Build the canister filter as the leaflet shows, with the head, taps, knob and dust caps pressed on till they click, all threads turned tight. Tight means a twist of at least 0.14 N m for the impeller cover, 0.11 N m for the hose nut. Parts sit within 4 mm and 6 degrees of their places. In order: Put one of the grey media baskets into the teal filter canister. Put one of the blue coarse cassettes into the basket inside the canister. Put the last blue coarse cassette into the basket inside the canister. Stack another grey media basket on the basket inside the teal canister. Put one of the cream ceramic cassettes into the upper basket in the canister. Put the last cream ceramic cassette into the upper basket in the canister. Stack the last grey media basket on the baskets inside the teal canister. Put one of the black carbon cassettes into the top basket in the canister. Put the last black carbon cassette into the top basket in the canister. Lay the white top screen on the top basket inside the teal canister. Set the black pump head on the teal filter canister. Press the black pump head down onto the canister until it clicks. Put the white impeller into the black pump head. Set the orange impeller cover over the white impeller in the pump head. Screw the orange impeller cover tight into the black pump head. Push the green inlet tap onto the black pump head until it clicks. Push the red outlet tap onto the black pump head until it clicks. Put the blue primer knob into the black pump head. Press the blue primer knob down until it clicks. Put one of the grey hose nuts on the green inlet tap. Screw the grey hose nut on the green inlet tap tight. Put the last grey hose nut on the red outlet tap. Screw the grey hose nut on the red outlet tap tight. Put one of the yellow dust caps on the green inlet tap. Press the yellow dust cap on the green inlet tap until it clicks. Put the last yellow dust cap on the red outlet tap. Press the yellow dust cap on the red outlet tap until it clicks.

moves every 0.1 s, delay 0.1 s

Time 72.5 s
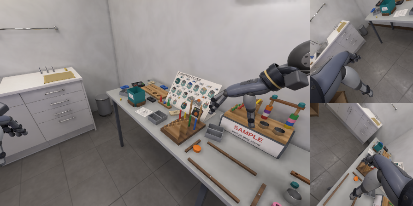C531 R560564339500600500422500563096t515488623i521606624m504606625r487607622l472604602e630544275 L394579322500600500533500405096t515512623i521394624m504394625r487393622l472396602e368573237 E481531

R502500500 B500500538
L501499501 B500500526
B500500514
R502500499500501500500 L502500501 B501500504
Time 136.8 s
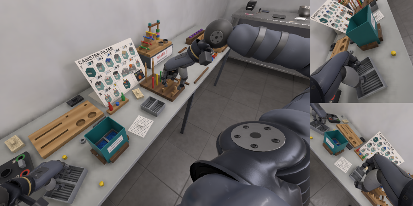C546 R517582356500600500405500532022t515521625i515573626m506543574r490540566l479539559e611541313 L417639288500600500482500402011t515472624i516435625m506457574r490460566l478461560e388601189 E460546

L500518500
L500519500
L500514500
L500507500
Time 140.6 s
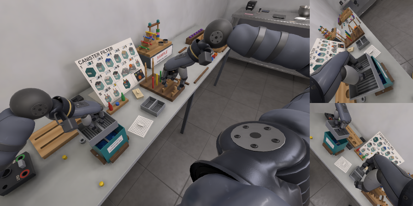C546 R517582356500600500405500532022t515521625i515573626m506543574r490540566l479539559e611541313 L449607327500600499441499419000t515463624i516446625m507455563r490458556l478458551e397591246 E460546

L499513500
hold
L500500499
hold
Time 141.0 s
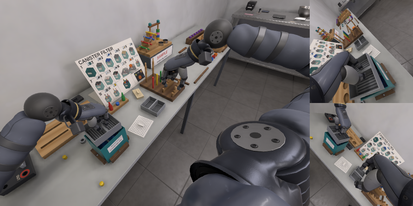C546 R517582356500600500405500532022t515521625i515573626m506543574r490540566l479539559e611541313 L450611328500600500440500420000t515463624i516446625m507455563r490458556l478458551e398593246 E460546

hold
hold
L500502500501498500500
L501504500502496500500
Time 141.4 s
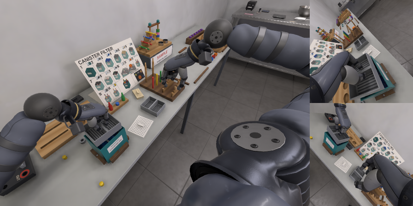C546 R517582356500600500405500532022t515521625i515573626m506543574r490540566l479539559e611541313 L450611328500600500441500420000t515463624i516446625m507455563r490458556l478458551e398593245 E460546

L502505500503495500500
L501505499503495500500
L500509499
L500513500
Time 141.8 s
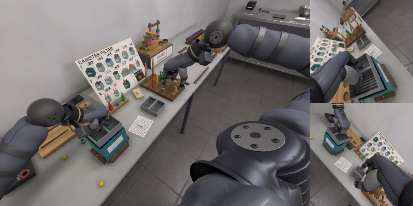C546 R517582356500600500405500532022t515521625i515573626m506543574r490540566l479539559e611541313 L450614328500600504446503416000t515463624i516446625m507455563r490458556l478458551e398596243 E460546

L500523500
L500533500
L500538500
L500537499t504483494r500499500
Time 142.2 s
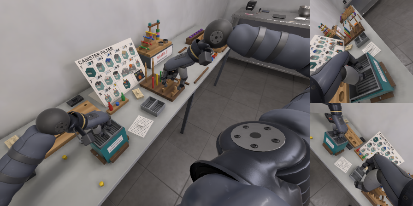C546 R517582356500600500405500532022t515521625i515573626m506543574r490540566l479539559e611541313 L450626328500600504446503416000t515463624i516446625m507455563r490458556l478458551e400602239 E460546

L500527499
L500516500
L500508500
L500505500
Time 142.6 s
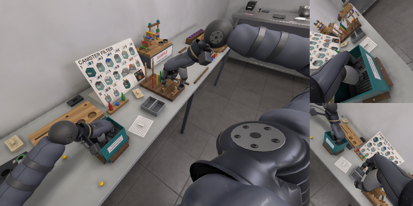C546 R517582356500600500405500532022t515521625i515573626m506543574r490540566l479539559e611541313 L450636328500600504446503416000t516463624i516446625m507455563r490457556l478458551e401605237 E460546

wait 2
L500500500
hold
Rt500496500i500503500 Lt502487496i502512496
Lt501496499i501504499
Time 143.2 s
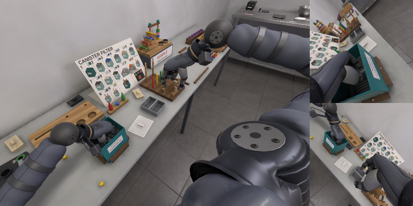C546 R517582356500600500405500532023t515521625i515574626m506543574r490540566l479539559e611541313 L450637328500600504446503416000t516463624i516446625m507455563r490457556l478458551e401605237 E460546

Lt500501500i500499500
Lt500502500i500498500
R499500501 L500498499t500503500i499497500
R494506509500503500500 L500487500t500503500i499497500
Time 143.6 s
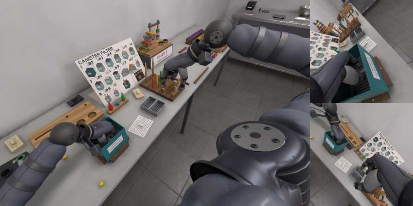C546 R517582356500600500405500532028t515517625i515576626m506543574r490540566l479539559e611541313 L450637328500600504446503416002t515466624i516443626m507455563r490457556l478458551e401605237 E460546

R488514518500506500500 L499474500
R481521527500508500500 L500462501t500501500i499497500m500501503r500501502l500501501
R477525533500511500500 L498454500i500497500m500500504r500503504l500501503
R475527536500512500500 L490453496500498500500m500501508r500502506l501503504e487477507
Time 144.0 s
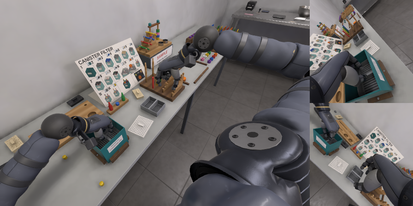C546 R510591367500600500410500543028t515517625i515576626m506543574r490540566l479539559e604549324 L450621328500600504446503416005t515468624i516440626m507455565r490458558l478459552e399599241 E460546

R475527537500512500500 L480459490500496500500m500501504l501501505
R474527537501512500500 L467471483499494500500m500500502r500500503
R473528537501513500500 L456482478499493499500m499500502r500500502l500500503
R473528537501513500500 L452488477499492499500r500500502
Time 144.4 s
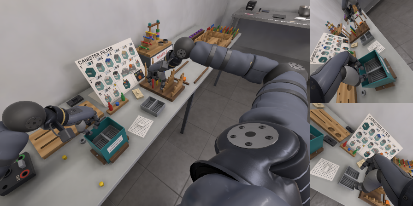C546 R499603383499600499419500559028t515517625i515576626m506543574r490540566l479539559e591563337 L436608321500600504454503411005t515468624i516439626m507456570r490459563l479461557e390593234 E460546

R474528537501512499500e465525520 L452489477499492500500r500500502l500500502
R474528538501512499500 L454488476499492500500m500500502r500500502l500500502
R474528538501513500500 L455488474499491500500m500500502
R475528538501513500500 L457488470499491500500m500500502r500500501
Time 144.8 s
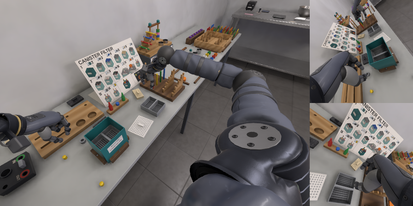C546 R487615399500600499432501573028t515517625i515576626m506543574r490540566l479539559e575574344 L416603310499600503466502406005t515468624i516439626m506456572r490459565l478461559e382589219 E460546

R475527538501512500500 L459487467500491500500m500500502
R474527538501512500500 L463487463500491500500
R474528537501512500500 L467487460499491500500
R478529531502511500500 L470487458499491500500
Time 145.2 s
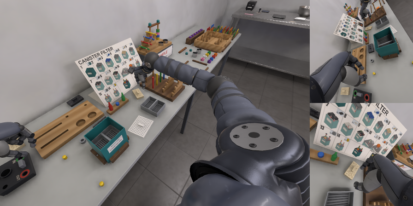C546 R476628416500600498446501584028t515517625i515576626m506543574r490540566l479539559e555581349 L399597294499600503479502402005t515468624i516439626m506456574r490459566l478461560e378585201 E460546

R484530524502508500500 L472487456499491500500
R492528514501505500500 L475487454499491500500
R498523505 L478487452499491499500
R501513501 L480487451499491499500
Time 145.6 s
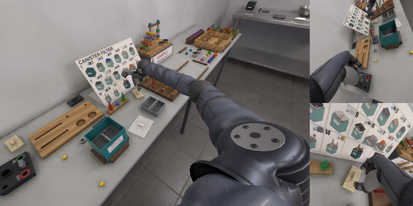C546 R472640422500600499453501588028t515517625i515576626m506543574r490540566l479539559e544586348 L388592274499600502493502400005t515468624i516439626m506456574r490459566l478461560e378577178 E460546

L481487451499492500500
L483488453499492500500
L485489454499492499500
L487489456499493499500e537423448
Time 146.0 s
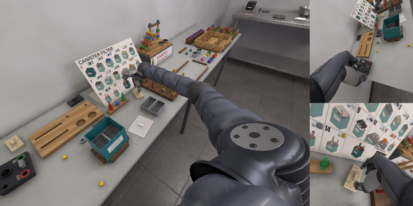C546 R472641422500600500453500588028t515517625i515576626m506543574r490540566l479539559e544586348 L381586254500600501505501400005t515468624i516439626m506456574r490459566l478461560e387555152 E460546

L489489458499493500500
L490490464500493500500
L492493472500495500500
L495497484
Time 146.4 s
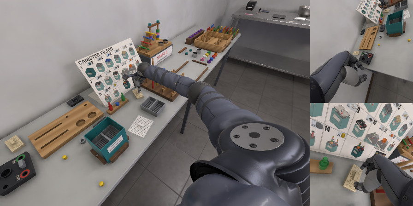C546 R471641423500600500453500588028t515517625i515576626m506543574r490540566l479539559e543586348 L376582238500600501515501401005t515468624i516439626m506456574r490459566l478461560e403533138 E460546

hold
hold
L500500500
R500501500
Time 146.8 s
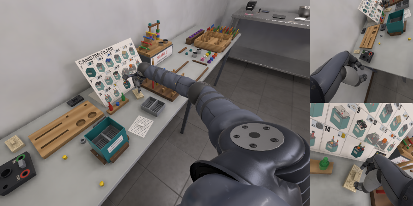C546 R472641422500600500453500588028t515517625i515576626m506543574r490540566l479539559e544586348 L376582237500600500515500401005t515468624i516439626m506456574r490459566l478461560e405532137 E460546

R500506500
R499514499
R499516500
R500512500
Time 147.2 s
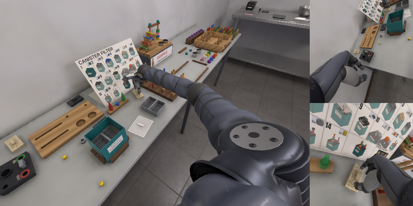C546 R471646422500600500453500588028t515517625i515576626m506543574r490540566l479539559e542588347 L376582236500600500515500401005t515468624i516439626m506456574r490459566l478461560e405532137 E460546

R500507500
hold
hold
hold
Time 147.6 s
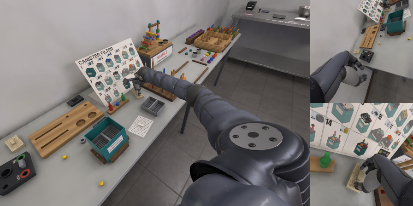C546 R471647423500600500453500588028t515517625i515576626m506543574r490540566l479539559e542589347 L376582236500600500515500401005t515468624i516439626m506456574r490459566l478461560e404532138 E460546

Rt500504500i500497500
Rt500506500i500494500
Rt500506500
Rt500506500i500494500
Rt500505500i500493500
Rt500505500
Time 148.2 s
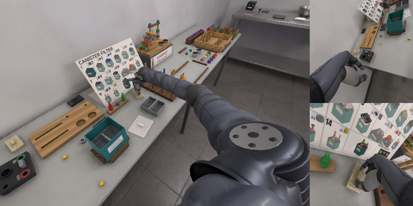C546 R471647423500600500453500588019t515523625i515572626m506543574r490540566l479539559e542589347 L376582236500600500515500401005t515468624i516439626m506456574r490459566l478461560e404532138 E460546

Rt500502500i500493500
Rt500500499i501492499
Ri501492499
Rt500505499i500494499
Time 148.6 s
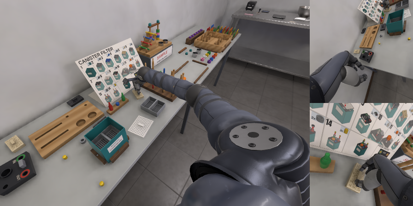C546 R471647423499600500453500588016t515523624i515566626m506543574r490540566l479539559e542589347 L376582236500600500515500401005t515468624i516439626m506456574r490459566l478461560e404532138 E460546

Rt501512498i501493498m500500499r500500499l500501499
Rt501516497i501489497m500500497r500500497l501500497
R501501500t501516497i502488497
R501492500m500500497r500500497l501501497e504494503
R500480500t501513497i502487496m500500497r500500497l501501497e507489504
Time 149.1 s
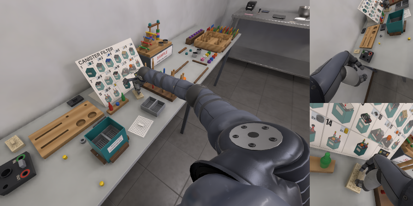C546 R471646422500600500453500588014t515526625i515566626m506544571r490540563l479539556e542588348 L376582236500600500515500401005t515468624i516439626m506456574r490459566l478461560e404532138 E460546

R499466496500499500500m500500497
R498456491m500500497r500500497l500500498
R495455482500498500500
R492459473500496500500m500500497r500501497l500500498
